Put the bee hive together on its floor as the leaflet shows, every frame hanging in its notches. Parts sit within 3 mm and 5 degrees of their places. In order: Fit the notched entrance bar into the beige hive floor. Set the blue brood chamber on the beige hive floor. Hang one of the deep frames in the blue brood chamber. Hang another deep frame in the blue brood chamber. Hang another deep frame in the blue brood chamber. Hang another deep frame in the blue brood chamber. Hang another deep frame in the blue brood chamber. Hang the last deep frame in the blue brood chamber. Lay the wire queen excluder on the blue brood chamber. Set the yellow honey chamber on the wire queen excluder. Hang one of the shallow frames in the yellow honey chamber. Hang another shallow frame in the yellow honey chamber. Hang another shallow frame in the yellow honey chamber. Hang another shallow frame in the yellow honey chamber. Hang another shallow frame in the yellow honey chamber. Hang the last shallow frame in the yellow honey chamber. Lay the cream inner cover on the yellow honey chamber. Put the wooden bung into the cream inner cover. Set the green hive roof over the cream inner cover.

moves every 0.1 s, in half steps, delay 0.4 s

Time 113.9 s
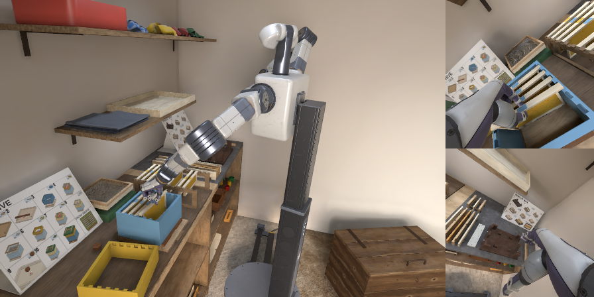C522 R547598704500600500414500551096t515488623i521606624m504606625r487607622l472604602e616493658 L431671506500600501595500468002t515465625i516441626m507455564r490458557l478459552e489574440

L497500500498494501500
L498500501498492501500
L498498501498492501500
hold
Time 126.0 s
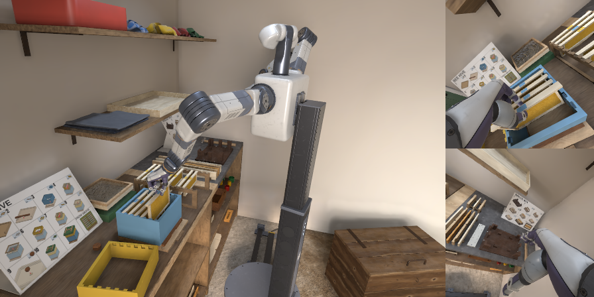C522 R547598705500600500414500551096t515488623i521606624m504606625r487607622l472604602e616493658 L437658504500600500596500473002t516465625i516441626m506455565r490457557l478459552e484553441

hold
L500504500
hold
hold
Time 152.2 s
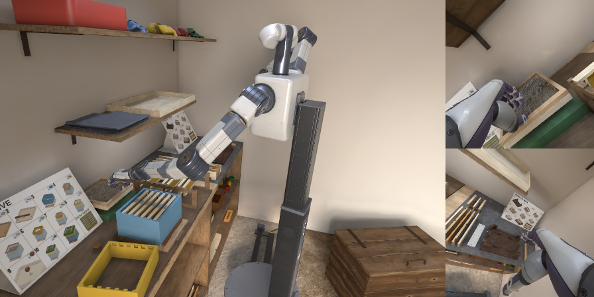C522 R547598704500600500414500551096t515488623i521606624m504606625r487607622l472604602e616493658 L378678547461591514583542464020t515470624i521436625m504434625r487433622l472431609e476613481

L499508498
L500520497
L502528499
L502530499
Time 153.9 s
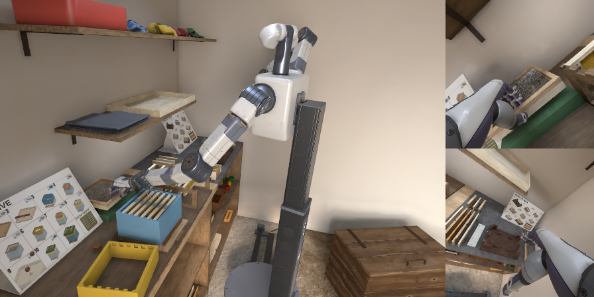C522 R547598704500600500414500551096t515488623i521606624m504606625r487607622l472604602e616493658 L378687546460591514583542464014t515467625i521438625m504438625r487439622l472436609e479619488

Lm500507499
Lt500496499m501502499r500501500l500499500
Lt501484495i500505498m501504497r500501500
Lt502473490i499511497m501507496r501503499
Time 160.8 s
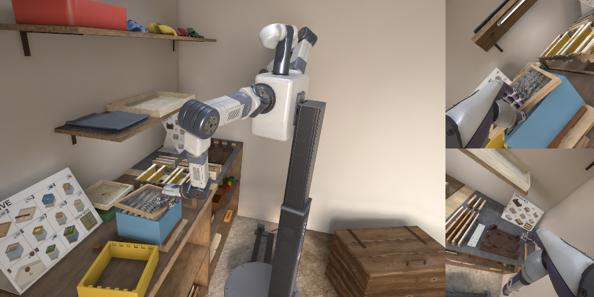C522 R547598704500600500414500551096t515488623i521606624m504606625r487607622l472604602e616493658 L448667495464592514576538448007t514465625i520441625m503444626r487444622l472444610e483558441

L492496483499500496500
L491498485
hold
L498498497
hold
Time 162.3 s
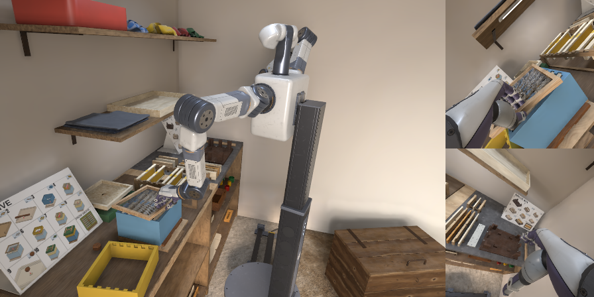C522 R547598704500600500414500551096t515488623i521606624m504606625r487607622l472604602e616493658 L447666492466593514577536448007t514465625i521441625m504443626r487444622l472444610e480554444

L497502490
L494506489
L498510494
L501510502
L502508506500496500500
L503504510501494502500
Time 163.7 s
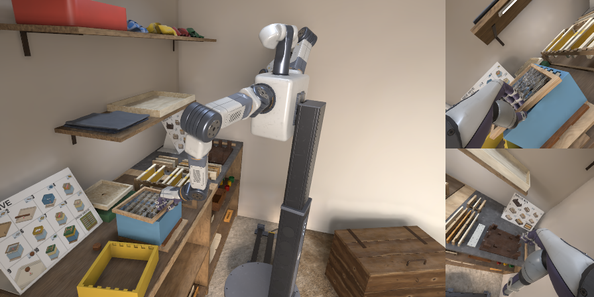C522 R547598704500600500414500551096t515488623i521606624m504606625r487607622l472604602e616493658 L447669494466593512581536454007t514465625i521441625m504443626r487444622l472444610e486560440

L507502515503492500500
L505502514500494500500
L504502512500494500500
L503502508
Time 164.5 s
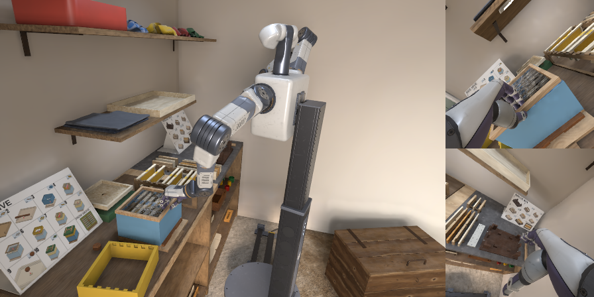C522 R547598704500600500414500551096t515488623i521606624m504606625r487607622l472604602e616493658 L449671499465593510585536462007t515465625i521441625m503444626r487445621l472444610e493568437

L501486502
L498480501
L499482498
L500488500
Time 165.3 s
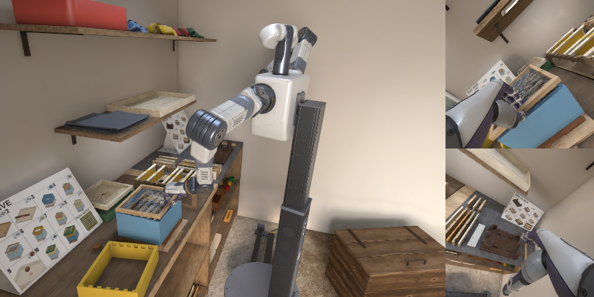C522 R547598704500600500414500551096t515488623i521606624m504606625r487607622l472604602e616493658 L450667500466593510586536463007t515465625i521441625m503444625r487445621l472444610e489564438

hold
L502500506500500500500
L504500512499500498500
L504500515500500497500
L503502513
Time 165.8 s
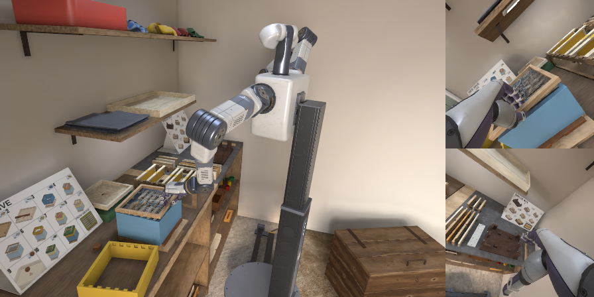C522 R547598704500600500414500551096t515488623i521606624m504606625r487607622l472604602e616493658 L450667500465593511586536464007t515465625i521441625m503444625r487445621l472444610e489564438

hold
hold
hold
L500504500
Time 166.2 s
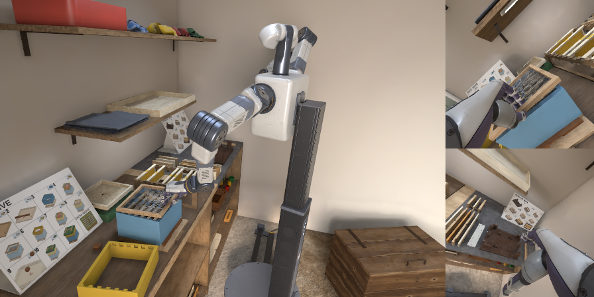C522 R547598704500600500414500551096t515488623i521606624m504606625r487607622l472604602e616493658 L450667502467594510587535464007t515465625i521441625m503444625r487445621l472444610e490565438

L500508500i499515494m501509496r502507497
L500510497500502500500
L501508494
L498506491500504500500
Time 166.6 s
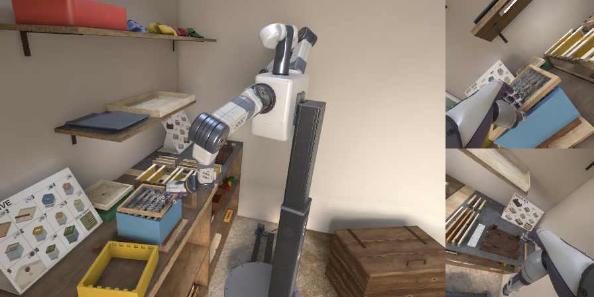C522 R547598704500600500414500551096t515488623i521606624m504606625r487607622l472604602e616493658 L450668503467594510587535464007t515465625i521441625m503444625r487445621l472444610e491567437

L497506490500506500500
L496504488498506501500r500505497
L497504490500504500500
hold
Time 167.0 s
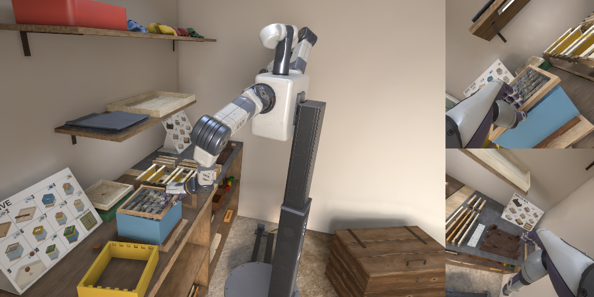C522 R547598704500600500414500551096t515488623i521606624m504606625r487607622l472604602e616493658 L450669502467594511586534463007t515465625i520441625m503444626r488445621l472444610e493568437

hold
hold
Lt500485495i500508497m501504498r500502499
Lt500501500i500501500m500501500r500501500
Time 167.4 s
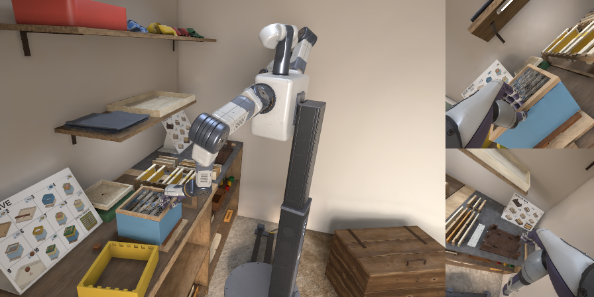C522 R547598704500600500414500551096t515488623i521606624m504606625r487607622l472604602e616493658 L449671500468594512585534460007t515465625i520441625m503444625r488445621l472444610e491567437

Lt500502500i500498500m500498500r500498500l500498500
Lt500504500i500496500m500496500r500496500l500495500
Lt500507500i500491500m500491500r500492500l500489500
Lt500507499i500491500m500491499r500491500
Lt500504500i500496501m500494500r500493501l500493500
Lt500500499i501502500m501498500l500496500
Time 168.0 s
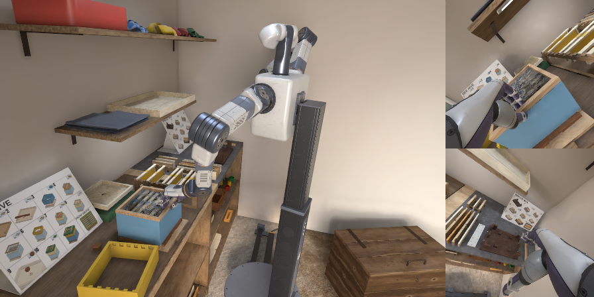C522 R547598704500600500414500551096t515488623i521606624m504606625r487607622l472604602e616493658 L449671500468594512585534460010t515467625i520440625m503443626r487444621l472444610e491566437

L500496500t500499500l500498500
L500490500
L500478500
L500466500
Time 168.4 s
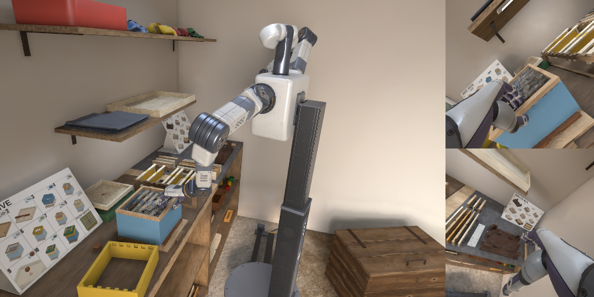C522 R547598704500600500414500551096t515488623i521606624m504606625r487607622l472604602e616493658 L450671500468594512585534460026t515474624i520431625m503434625r487435621l472433610e491566437

L498466501
L498474501
L500484500
L500492500
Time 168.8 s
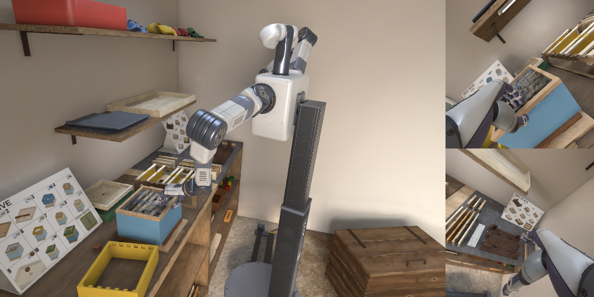C522 R547598704500600500414500551096t515488623i521606624m504606625r487607622l472604602e616493658 L450668500468594512585534460023t515473624i521434625m504434625r487434622l472432610e488563438

hold
hold
hold
L501498507500502503500
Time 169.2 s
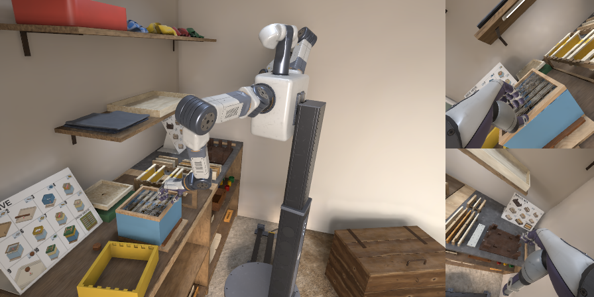C522 R547598705500600500414500551096t515488623i521606624m504606625r487607622l472604602e616493658 L450662500468594512585534460023t515473624i521434625m504434625r487434622l472432610e481555443

L504496515502504506500
L508492529509504511500
L510488543514506517500
L516484556516508523500
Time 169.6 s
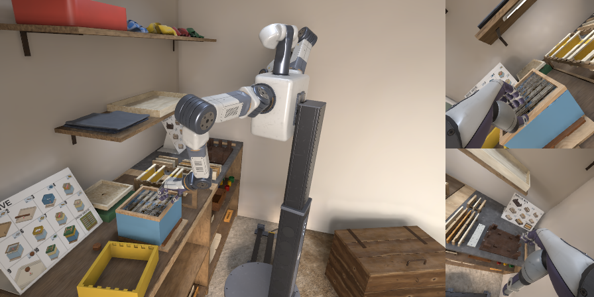C522 R547598704500600500414500551096t515488623i521606624m504606625r487607622l472604602e616493658 L450662500468594512585534460023t515473624i521434625m504434625r487434622l472432610e481554443

L518484562517510525500
L514486560516508523500
L511488550513508520500
L507492535511506514500
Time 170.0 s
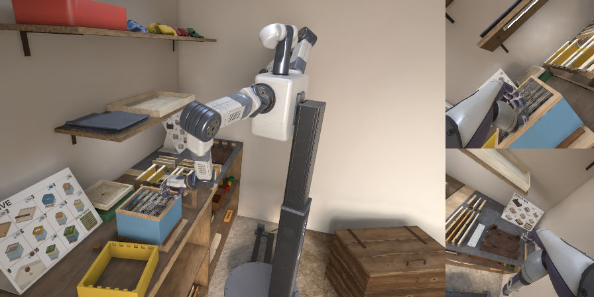C522 R547598705500600500414500551096t515488623i521606624m504606625r487607622l472604602e616493658 L450660506461590518580543459023t515473624i521434625m504434625r487434622l472432610e486561440

L504496522506504508500
L503498510502502503500
hold
hold
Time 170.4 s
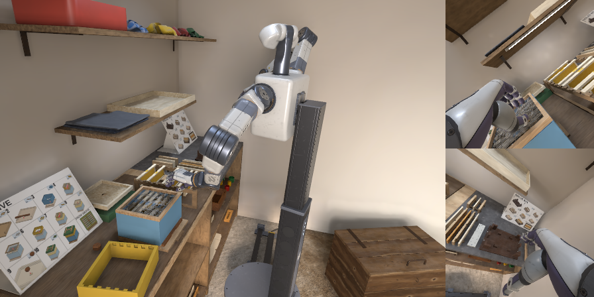C522 R547598704500600500414500551096t515488623i521606624m504606625r487607622l472604602e616493658 L453657518448581528570559460023t515473624i521434625m504434625r487434622l472432610e500576435

hold
B500503499
B498510496
L496502498 B494520491
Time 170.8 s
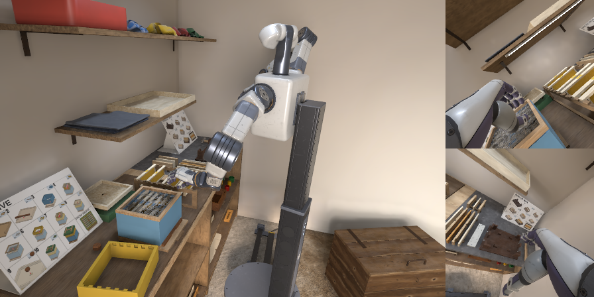C522 R547598704500600500414500551096t515488623i521606624m504606625r487607622l472604602e616493658 L454656522445577533566564461023t515473624i521434625m504434625r487434622l472432610e502580435

B491531486
B489541482
B486549479
R495496494 B482555476
B480559473
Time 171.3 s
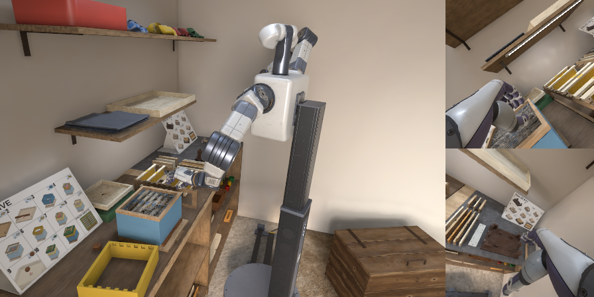C522 R548598702500600500415500552096t515488623i521606624m504606625r487607622l472604602e617493653 L452656521445577533565564459023t515473624i521434625m504434625r487434622l472432610e500580432

B478561472
B477561472
B476561472
B475558473
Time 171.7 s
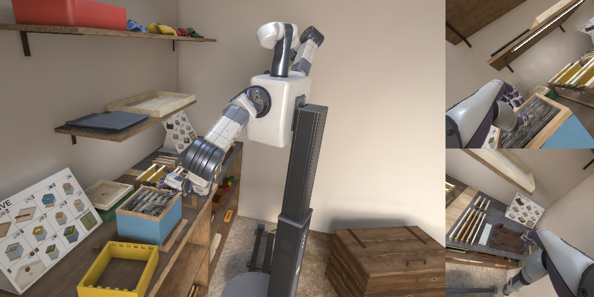C522 R552598682500600500418500558096t515488623i521606624m504606625r487607622l472604602e617493630 L444656507448577537563564456023t515473624i521434625m504434625r487434622l472432610e487580416

L500500500 B475553475
B478546478
B482538482
B484529486
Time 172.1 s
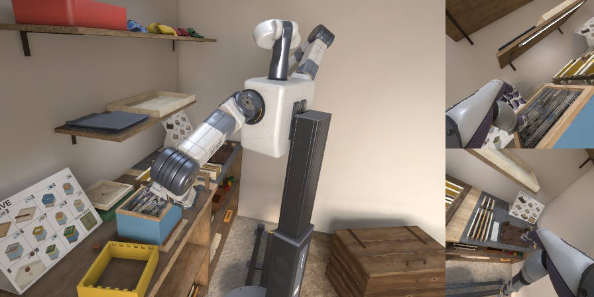C522 R558598655500600500423500564096t515488623i521606624m504606625r487607622l472604602e618493598 L436656490451577541559564451023t515473624i521434625m504434625r487434622l472432610e470580396

B488520490
B495510495
hold
hold
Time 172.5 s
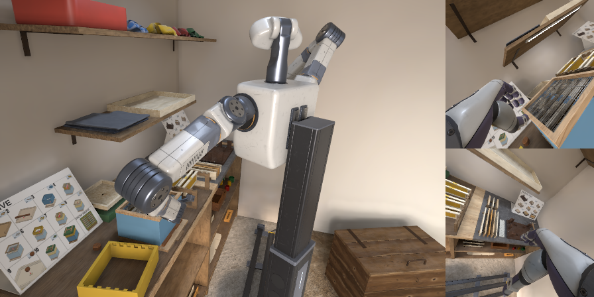C522 R561597633500600501428499569096t515488623i521606624m504606625r487607622l472604602e619493572 L429656476454577544556564447023t515473624i521434625m504434625r487434622l472432610e457580380

B500500500
L501500502e521510488
Le546520477
Le564528471
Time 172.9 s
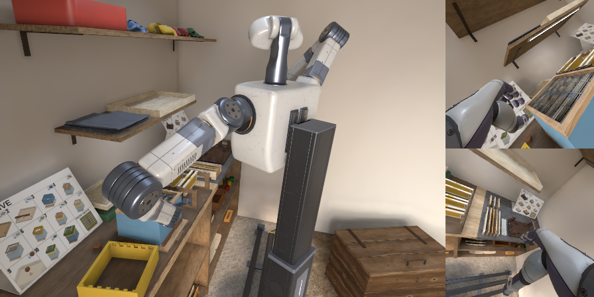C522 R563597625500600501429500571096t515488623i521606624m504606625r487607622l472604602e619493564 L427656472455577546554564446023t515473624i521434625m504434625r487434622l472432610e453580376

Le573534474
Le580536476
Le586540481
Le590544488
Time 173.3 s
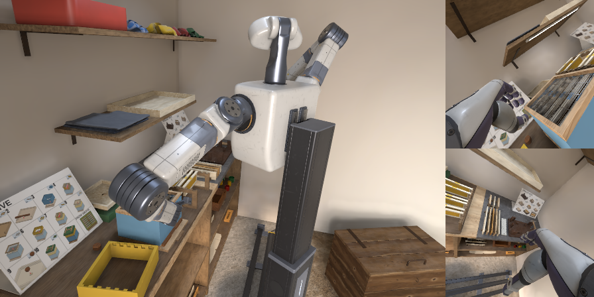C522 R563598627500600500429500571096t515488623i521606624m504606625r487607622l472604602e619493564 L427656473455577545554564446023t515473624i521434625m504434625r487434622l472432610e458582374

Le593546496
Le595548505
Le592548514
Le591548523
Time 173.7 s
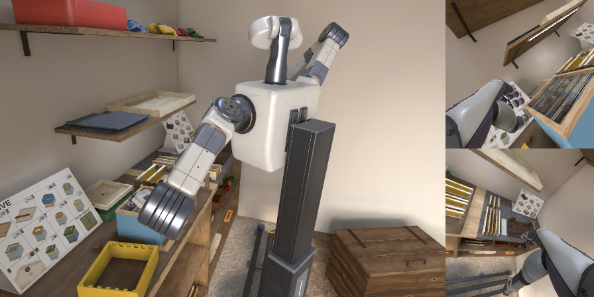C522 R563598626500600500429500571096t515488623i521606624m504606625r487607622l472604602e619493564 L427656472455577545554564445023t515473624i521434625m504434625r487434622l472432610e475590369

Le587548531
Le585546538
Le569538537
Le545526528
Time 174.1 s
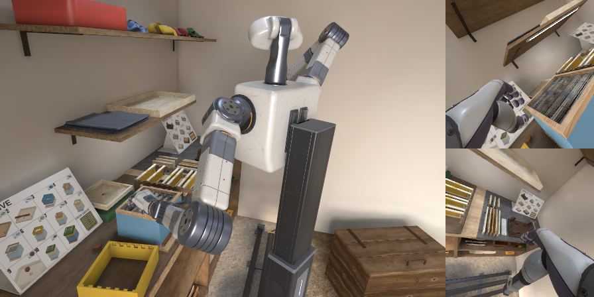C522 R563597626500600500429500571096t515488623i521606624m504606625r487607622l472604602e619493564 L427656472455577545554564446023t515473624i521434625m504434625r487434622l472432610e495600370

Le520512512
hold
hold
hold
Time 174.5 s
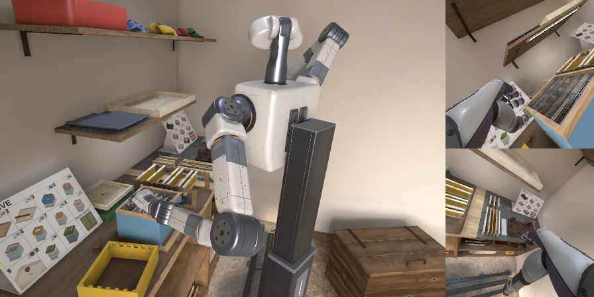C522 R563598626500600500429500571096t515488623i521606624m504606625r487607622l472604602e619493564 L427656472454577545554564445023t515473624i521434625m504434625r487434622l472432610e512609378

hold
hold
hold
hold
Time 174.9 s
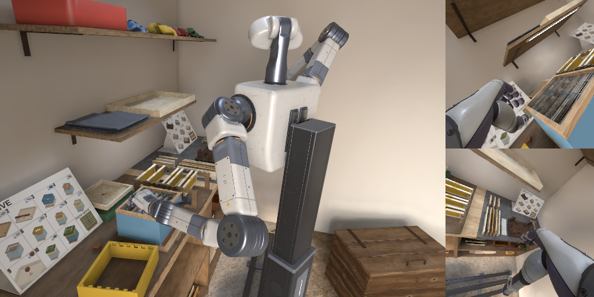C522 R563598626500600500429500571096t515488623i521606624m504606625r487607622l472604602e619493564 L427656472454577545554564445023t515473624i521434625m504434625r487434622l472432610e515611379

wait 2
B500500505
B500499518
B501499536
B501498551
B501497558
B502497558
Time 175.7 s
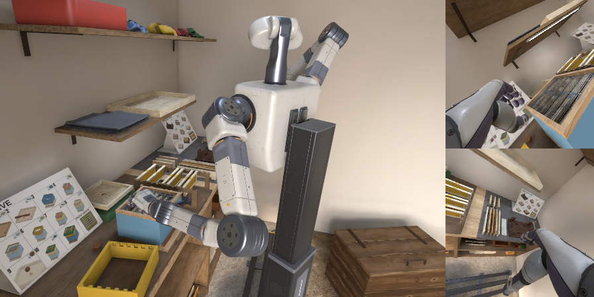C522 R563598626500600500429500570096t515488623i521606624m504606625r487607622l472604602e618493565 L427656472454577545554564446023t515473624i521434625m504434625r487434622l472432610e515611379

B501498551
B500499537
B500499518
hold
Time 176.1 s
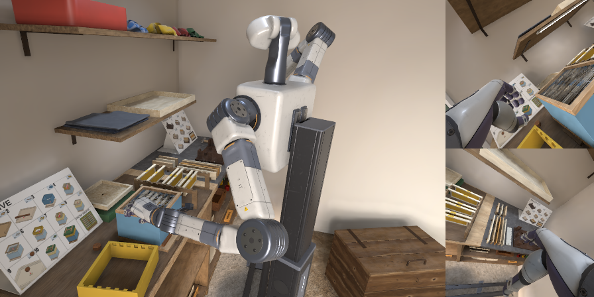C522 R541598627500600500420500560096t515488623i521606624m504606625r487607622l472604602e605493574 L429656455449577538561564454023t515473624i521434625m504434625r487434622l472432610e528611376

hold
hold
hold
hold
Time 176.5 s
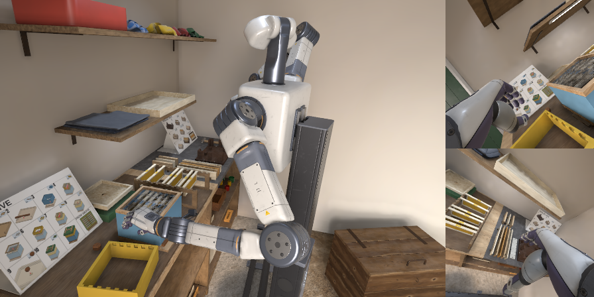C522 R523598625500600500414500550096t515488623i521606624m504606625r487607622l472604602e593493580 L431656442445577532566564461023t515473624i521434625m504434625r487434622l472432610e540611374

hold
hold
hold
L500502503497504500500t500504500i500496500m500496500r500495500l500496500
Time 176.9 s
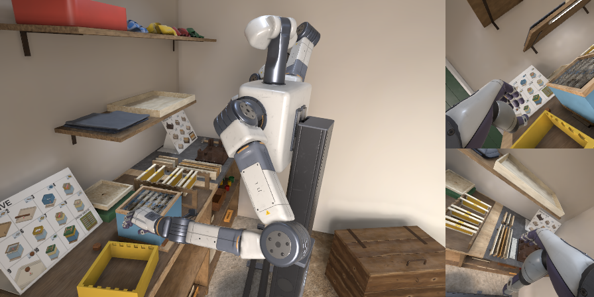C522 R524598626500600500414500551096t515488623i521606624m504606625r487607622l472604602e593493580 L432656442445577532566564461023t515473624i521434625m504434625r487434622l472432610e540611374

L496504505495508496500i500495500
L492506509491514495500e522540554
L491510512485520494500e503538543
L488512514481524492500e474524512
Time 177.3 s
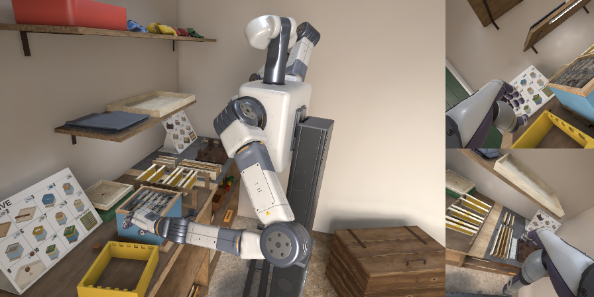C522 R524598625500600500414500551096t515488623i521606624m504606625r487607622l472604602e593493580 L431656442445577532566564461023t515473624i521434625m504434625r487434622l472432610e540611374

L487514515480526490500e455516494
L485514514480528490500
L487516515480528490500
L488516517480528490500
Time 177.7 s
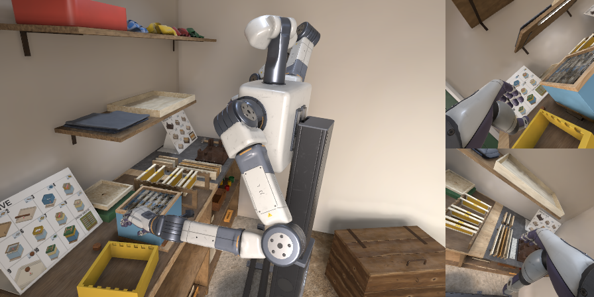C522 R524598626500600500414500551096t515488623i521606624m504606625r487607622l472604602e593493580 L430658444452582531563557448032t515476624i521430625m504430625r487429622l472428610e541617382

L486514518477528490500
L486514518477528490500
L486516518480528490500
L488516517480526490500
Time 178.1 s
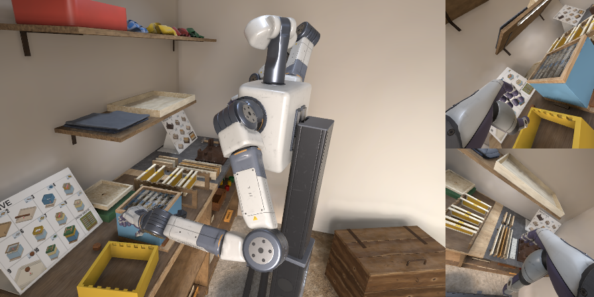C522 R524597625500600500414500551096t515488623i521606624m504606625r487607622l472604602e593493580 L428662448464589527554544428032t515477624i521430625m504430625r487429622l472428610e530619379

L488514517480526490500
L486514518480528490500
L486516518480528490500e417488501
L488518520480528490500
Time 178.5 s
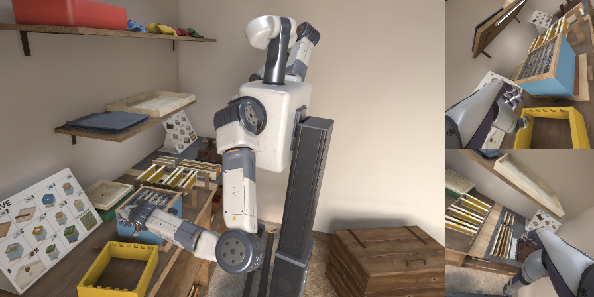C522 R524598626500600500414500551096t515488623i521606624m504606625r487607622l472604602e593493580 L426665451474595520541529414032t515477624i521430625m504430625r487429622l472428610e514620375

L489518519480528490500
L489520519480528490500
L488524520480528490500
L489528521478528492500
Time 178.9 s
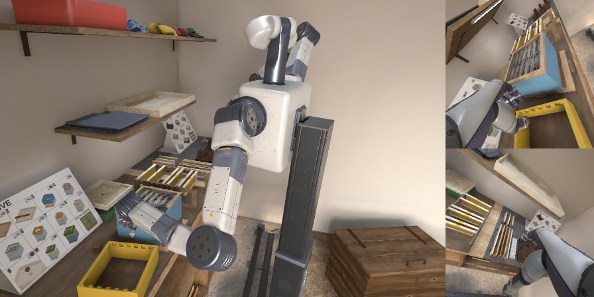C522 R524598625500600500414500551096t515488623i521606624m504606625r487607622l472604602e593493580 L423669454485599507522510403032t515477624i521430625m504430625r487429622l472428610e497618375

L490534523478526492500
L493542523481522492500
L495546519487518493500
L498536514492512496500
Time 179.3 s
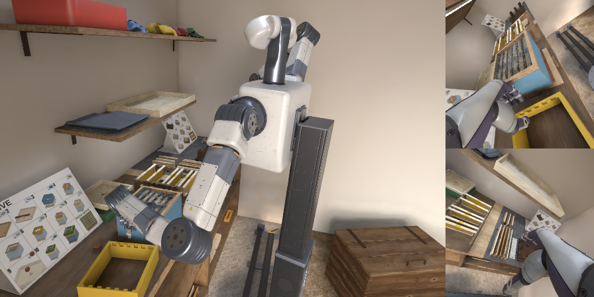C522 R524598625500600500414500551096t515488623i521606624m504606625r487607622l472604602e593493580 L421674458492600494501494400032t515477624i521430625m504430625r487429622l472428610e482617380

L501524507496508498500
L502512503
hold
L500500500
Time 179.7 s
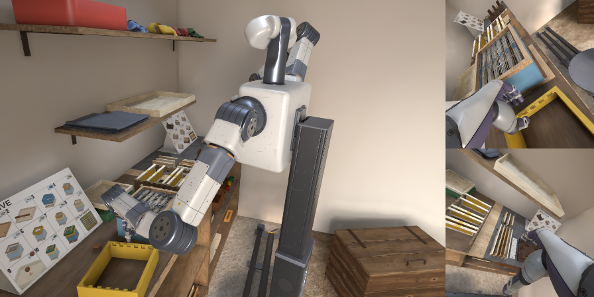C522 R524598626500600500414500551096t515488623i521606624m504606625r487607622l472604602e593493580 L419683462496598483485482403032t515477624i521430625m504430625r487429622l472428610e472620390

hold
L500502500
L499510498
L499520498498498501500
L499534498
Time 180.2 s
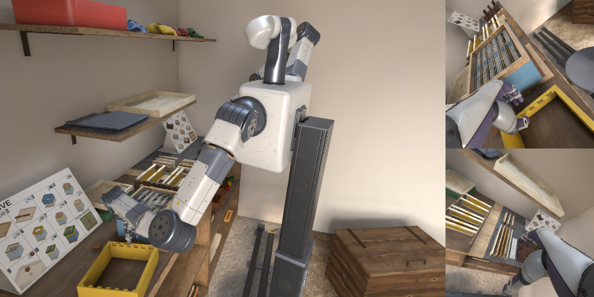C522 R524598625500600500414500551096t515488623i521606624m504606625r487607622l472604602e593493580 L419685463496598481482481403032t515477624i521430625m504430625r487429622l472428610e471621393

L500548500
L500556500
L498554501
L498544501
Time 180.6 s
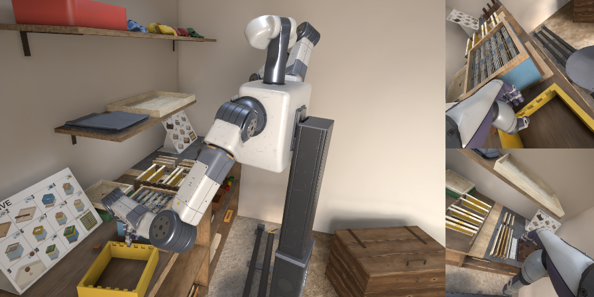C522 R524598625500600500414500551096t515488623i521606624m504606625r487607622l472604602e593493580 L419688462496598481483481403032t515477624i521430625m504430625r487429622l472428610e471621393

L500534500
L500524500
L500518500
hold
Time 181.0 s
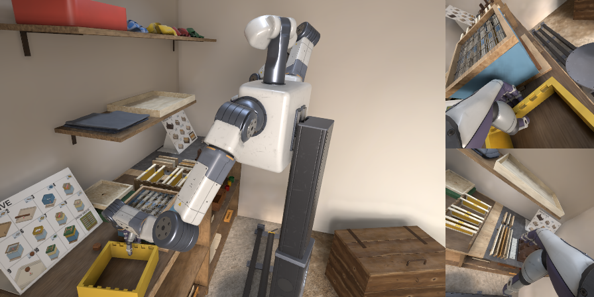C522 R524598625500600500414500551096t515488623i521606624m504606625r487607622l472604602e593493580 L419700462496598481484480403032t515477624i521430625m504430625r487429622l472428610e472624397

L500502500
Lt500494500i500504500m500505500r500506500l500505500
hold
Lt500494500m500505500l500505500
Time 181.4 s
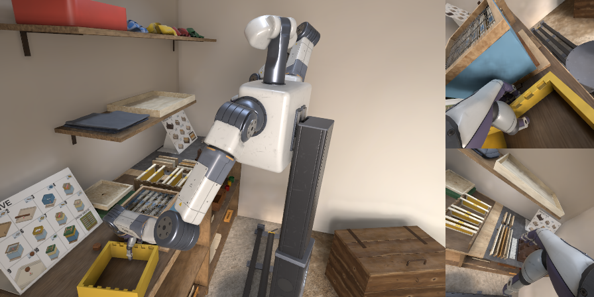C522 R524598625500600500414500551096t515488623i521606624m504606625r487607622l472604602e593493580 L419704462496598481483480403032t515477624i521430625m504430625r487429622l472428610e472626400

Lt500495500i500504500m500505500r500506500l500506500
Lt500496500i500504500m500505500r500506500l500506500
Lt500496500i500504500m500505500r500506500l500506500
Lt500496500i500504500m500505500r500506500l501506500
